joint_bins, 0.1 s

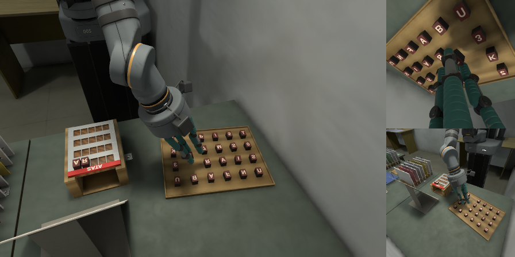R joints 6 -18 52 92 31 41 -27, 636 183 70, 5 40 -92, -11 -91 -40, 26. Torso joints 764. Camera 1000 28 562, -65 27 -71, 34 94 5

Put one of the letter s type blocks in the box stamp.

133 130 119 132 121 135 126 44 128
